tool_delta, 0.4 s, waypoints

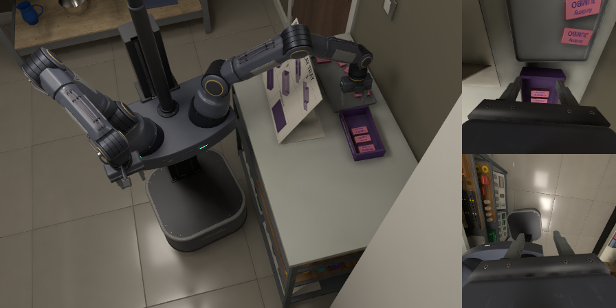R -400 1262 656, 0 100 0, -90 0 -43, 60. L 401 1455 1089, 3 99 -16, 99 -1 14, 71. Base. Camera 1545, -5 86 51, 100 6 0

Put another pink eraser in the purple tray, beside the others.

R500500500500500500501 L649482472501510505500 B500500500
